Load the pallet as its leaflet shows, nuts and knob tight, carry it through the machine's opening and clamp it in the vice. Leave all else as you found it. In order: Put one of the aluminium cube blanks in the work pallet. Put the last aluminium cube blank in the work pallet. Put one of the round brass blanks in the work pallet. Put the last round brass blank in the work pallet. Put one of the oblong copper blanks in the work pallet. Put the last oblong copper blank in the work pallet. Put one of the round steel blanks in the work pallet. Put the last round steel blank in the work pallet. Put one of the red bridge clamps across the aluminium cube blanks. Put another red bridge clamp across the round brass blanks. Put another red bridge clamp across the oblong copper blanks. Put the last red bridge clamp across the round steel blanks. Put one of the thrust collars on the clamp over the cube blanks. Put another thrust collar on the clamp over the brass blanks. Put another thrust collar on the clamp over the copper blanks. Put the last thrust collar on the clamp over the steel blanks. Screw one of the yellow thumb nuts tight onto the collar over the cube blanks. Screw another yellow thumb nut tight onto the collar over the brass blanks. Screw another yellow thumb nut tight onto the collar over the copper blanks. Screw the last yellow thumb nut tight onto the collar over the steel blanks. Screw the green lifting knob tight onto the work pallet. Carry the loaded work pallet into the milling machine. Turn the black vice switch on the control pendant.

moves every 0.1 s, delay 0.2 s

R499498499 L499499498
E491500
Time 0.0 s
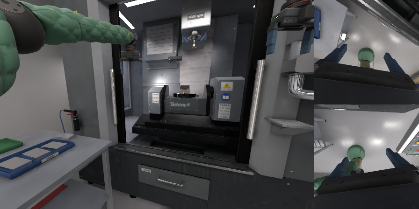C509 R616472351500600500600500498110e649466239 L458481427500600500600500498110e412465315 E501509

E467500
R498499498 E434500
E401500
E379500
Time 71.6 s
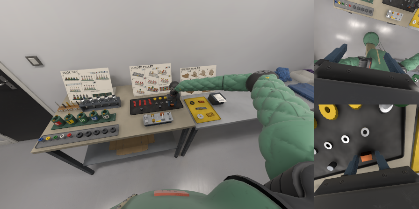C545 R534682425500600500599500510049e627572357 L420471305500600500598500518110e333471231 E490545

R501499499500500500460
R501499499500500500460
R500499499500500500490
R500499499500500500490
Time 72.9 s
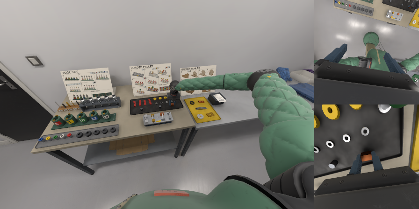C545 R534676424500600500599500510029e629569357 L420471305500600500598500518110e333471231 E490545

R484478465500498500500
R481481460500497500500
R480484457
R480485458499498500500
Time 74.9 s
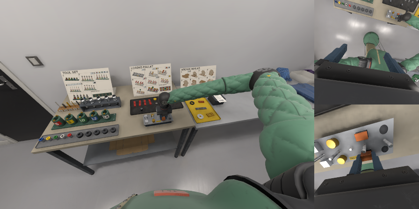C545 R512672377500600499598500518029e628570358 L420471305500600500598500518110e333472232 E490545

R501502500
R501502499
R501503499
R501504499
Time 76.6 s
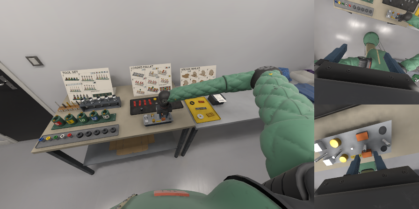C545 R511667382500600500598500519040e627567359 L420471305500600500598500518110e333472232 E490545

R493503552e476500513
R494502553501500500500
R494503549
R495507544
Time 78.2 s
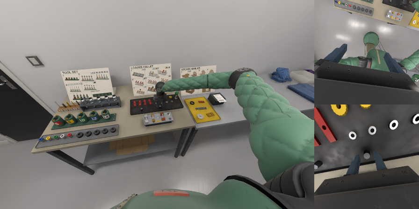C545 R506680419500600500598500519040e610574366 L419471305500600500598500518110e333471231 E490545

hold
R501499499500500500460
hold
hold
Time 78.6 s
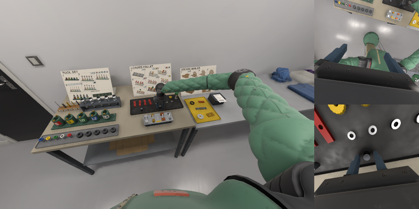C545 R506682419500600500598500519040e609575366 L420471305500600500598500518110e333471231 E490545

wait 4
R501499500
R502499500
R502499500
hold
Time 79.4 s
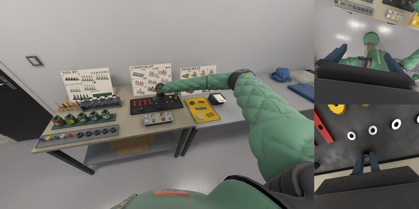C545 R506682419500600500598500519019e609575366 L420471305500600500598500518110e333471231 E490545

hold
R501483499e498492502
R503468497e504483501
R512471483
R522484467
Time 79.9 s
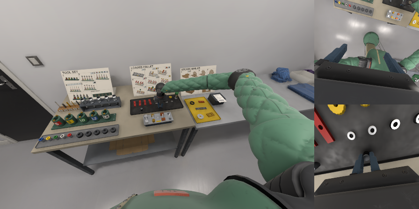C545 R506680419500600500598500519019e610574366 L420471305500600500598500518110e333471231 E490545

R527491459
R528491458
R527491460
R525493463
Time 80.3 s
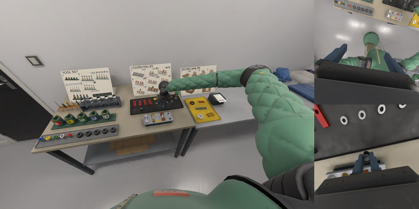C545 R514671408500600500598500519019e622568361 L420471305500600500598500518110e333471231 E490545

R515501476e513499492
R505508491
R500506499
hold
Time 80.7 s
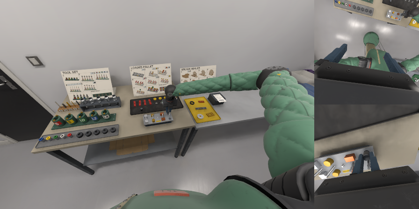C545 R523670394500600500598500519019e633566355 L420471305500600500598500518110e332471232 E490545

hold
hold
hold
hold
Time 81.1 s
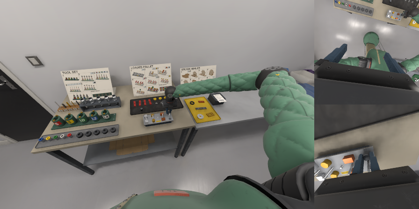C545 R523672394500600500598500519019e633567355 L419471305500600500598500518110e333471231 E490545

R500499499
hold
hold
hold
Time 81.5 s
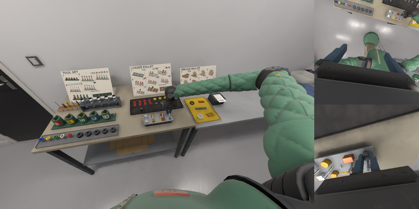C545 R523672394500600500598500519019e633567355 L420471305500600500598500518110e333471232 E490545

hold
hold
R500499498
R500501498
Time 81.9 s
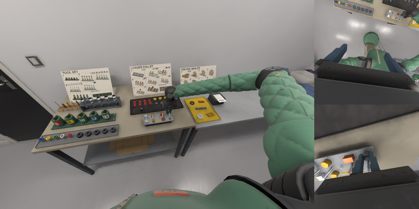C545 R523672394500600500598500519019e633567355 L420471305500600500598500518110e333471232 E490545

R501502499
R501502499
R500503499
R500504499
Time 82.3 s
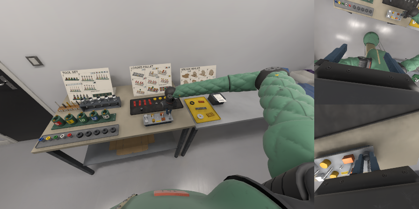C545 R523673394500600500598500519019e633568355 L419471305500600500598500518110e333471232 E490545

R501503499
hold
hold
R500500499500500500511
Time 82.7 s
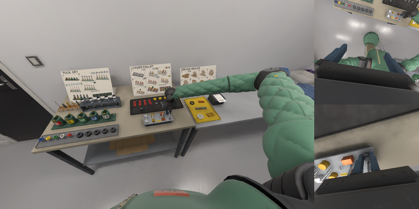C545 R523674394500600500598500519019e632568355 L419471305500600500598500518110e333471232 E490545

hold
hold
hold
R501490499
R501475499
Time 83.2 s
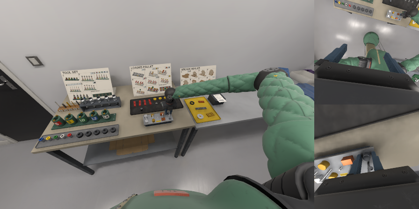C545 R523675394500600500598500519030e632568355 L419471305500600500598500518110e333471232 E490545

R490473502
R472487508500500500503
R458500512
R454503514e452508525
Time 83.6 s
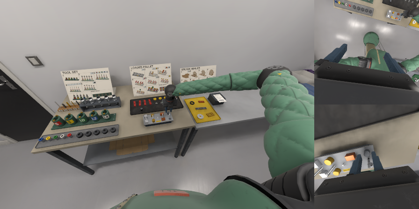C545 R521667394500600500598500519030e632565355 L420471305500600500598500518110e333471232 E490545

R453503514e452507523
R454503513e454507520
R457503512501500500503
R457501512
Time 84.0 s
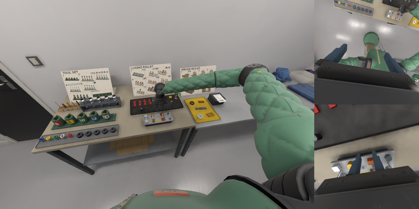C545 R500669401500600499598500519033e610569366 L419472305500600500598500518110e333472231 E490545

R456501512
R456502513
R456504513501500501503
R455504513
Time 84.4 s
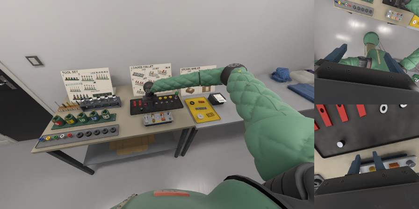C545 R480670406501600500598499519036e592572372 L420471305500600500598500518110e333471231 E490545

R466502510
R484499504
hold
hold
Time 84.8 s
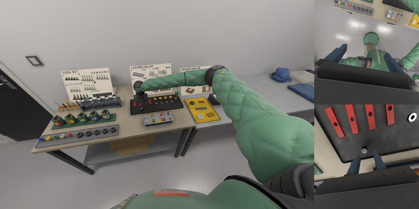C545 R464672411500600500598500519039e578574374 L420471305501600500598499518110e334471231 E490545

hold
hold
R500499500
hold
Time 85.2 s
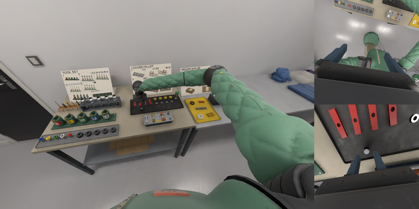C545 R464672411500600500598500519039e578574374 L420471305500600500598500518110e334471231 E490545

R501499500
hold
hold
hold
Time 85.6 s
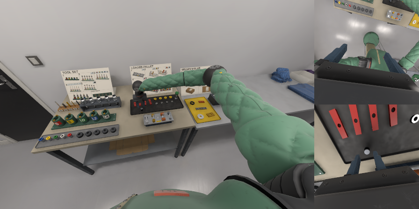C545 R464672411500600500598500519039e578574374 L420471305501600500598499518110e334471231 E490545

R501510499
R501521499
R500524499e487515499
R501518500500500500500
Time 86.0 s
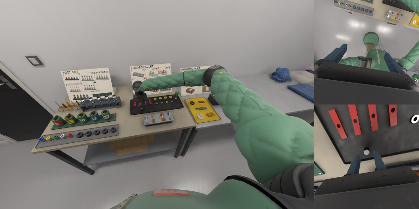C545 R464676411500600500598500519039e577577374 L420471305500600500598500518110e334471232 E490545

R501508499
R502502499
hold
R502499499500500500461
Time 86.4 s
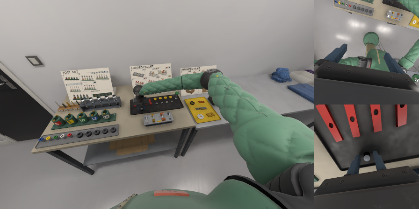C545 R464682411500600500598500519039e576579373 L420471305501600500598499518110e334471231 E490545

hold
hold
hold
hold
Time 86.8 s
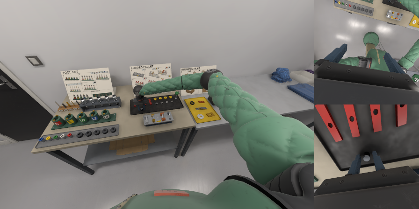C545 R464682411500600500598500519019e576579374 L420471305500600500598500518110e334471231 E490545

hold
R501482499
R503467498
R515465493
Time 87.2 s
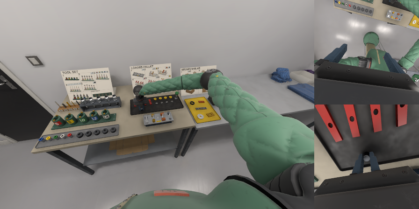C545 R464680411500600500598500519019e576578374 L420471305500600500598500518110e334471231 E490545

R528475485
R539481480
R543485478
R546487477
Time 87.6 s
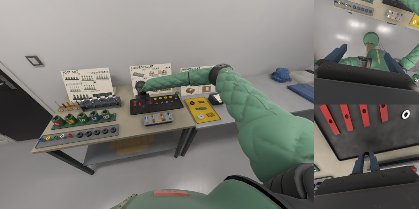C545 R474669406500600501598500519019e590571373 L420471305500600500598500518110e334471231 E490545

R546487476
R545487477e539490487
R545487477e540489485
R545487476e539492483
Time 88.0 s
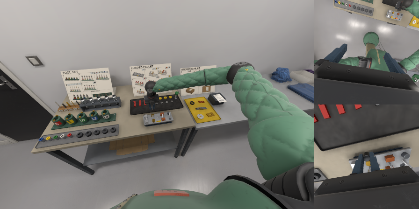C545 R493663397500600501598500519019e609566367 L420471305500600500598500518110e333471231 E490545

R546486476e541493480
R546486477e541492478
R545489478e539493477
R540495480
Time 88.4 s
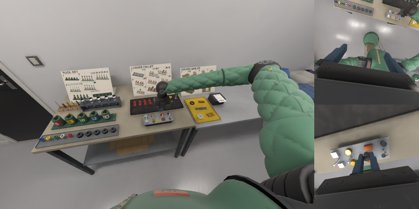C545 R510659388500600501598500519019e624563360 L420471305501600500598499518110e333472231 E490545

R530504484
R517518491
R506530497
R500533499
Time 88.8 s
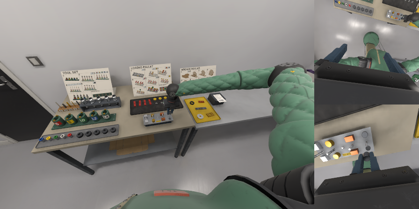C545 R525659381500600500598500519019e639561351 L419471305500600500598500518110e332472232 E490545

R500527499
R500514499
hold
R501498498
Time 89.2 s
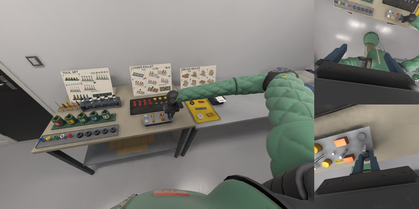C545 R526672381500600500598500519019e638567351 L419471305500600500598500518110e333471232 E490545

hold
hold
R500500499
R500501499
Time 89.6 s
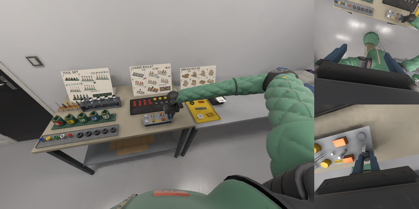C545 R526672381500600500598500519019e638568351 L419471305500600500598500518110e333472232 E490545

R500502499
R500503499e495499504
R501504499e494501504
R501503499
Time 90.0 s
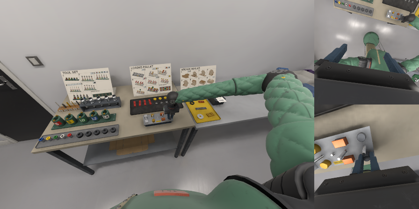C545 R525673381500600500598500519019e638568351 L419471305500600500598500518110e333472232 E490545

R500502499
R500500499
hold
hold
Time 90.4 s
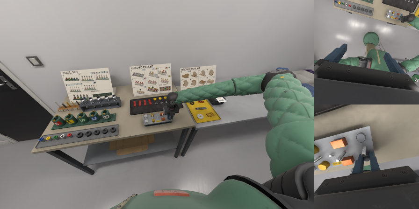C545 R525675381500600500598500519019e637568352 L419471305500600500598500518110e333472232 E490545

R501500499500500500511
hold
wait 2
R500490498
R500475498
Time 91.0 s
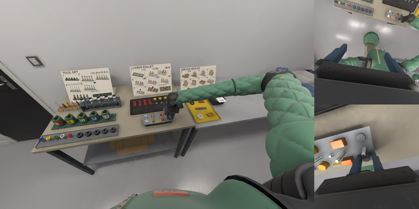C545 R526675381500600500598500519030e637568352 L419471305500600500598500518110e333472232 E490545

R499463500
R498458501
R489466506
R476483515e476493518
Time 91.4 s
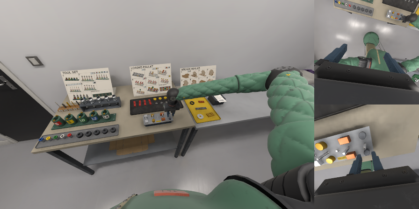C545 R525662381500600500598500519030e640563350 L420471305500600500598500518110e333472232 E490545

R465499522500499500503e461501526
R460506525
R458508526500499500500
R458508525
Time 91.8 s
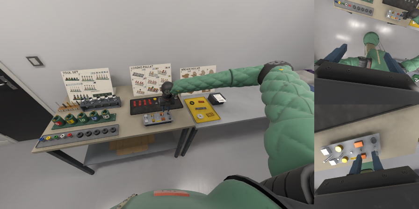C545 R512659390500600500598500520030e627562359 L419471306500600500598500518110e333471232 E490545

R460508523
R459508524501499500500
R460508525
R461508525501499501500e453509515
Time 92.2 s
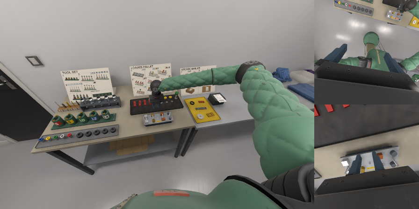C545 R493663401501600500598500521033e608566367 L420471305500600500598500518110e333471231 E490545

R460509526500499501503
R460508526500499500500
R459509525501499500500
R459508526
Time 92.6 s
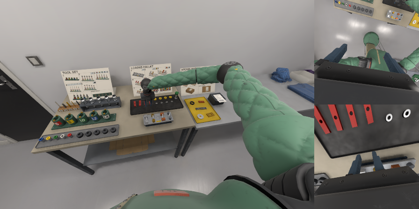C545 R478667411500600499598500522033e594568372 L420471305500600500598500518110e333471231 E490545

R460508525501499501500
R460508525
R460508526501499500500
R459508526501499500500
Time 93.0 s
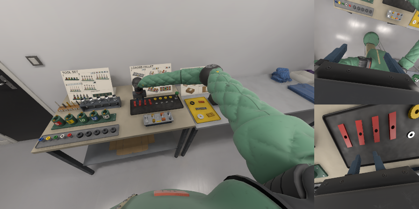C545 R458672423500600499597500523036e568575375 L420471305500600500598500518110e334471231 E490545

R470506519
R486502509
hold
hold
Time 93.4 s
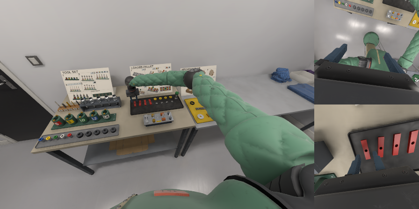C545 R445675431501600499597500524036e552579374 L420472305501600500598499518110e335471231 E490545

hold
hold
R500510499
R500520499
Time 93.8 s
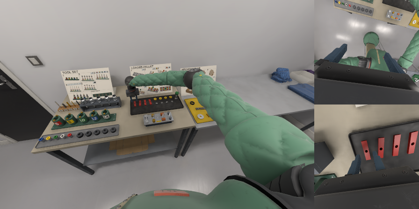C545 R445675431500600500597500524036e552579374 L420471305500600500598500518110e334471231 E490545

R501522499
R502516500
R502508499
hold
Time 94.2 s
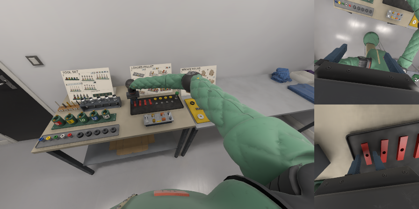C545 R445683431500600500597500524036e550583373 L420471305501600500598499518110e334471231 E490545

hold
R501498499500500500464
hold
R501499499
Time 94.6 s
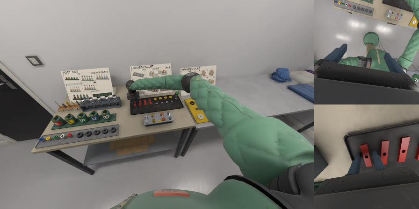C545 R445684431500600500597500524036e550584373 L420471305500600500598500518110e334471231 E490545

hold
hold
hold
hold
hold
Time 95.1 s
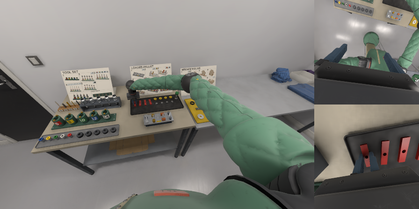C545 R445684431500600500597500524017e550584373 L420471305500600500598500518110e334471231 E490545

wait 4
R502498498
hold
hold
hold
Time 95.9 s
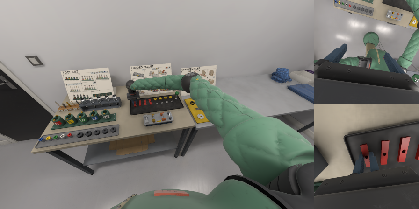C545 R446684431500600500597500524017e550584373 L420471305500600500598500518110e334471231 E490545

R501482499
R503467496
R512467483
R521477466500501500500
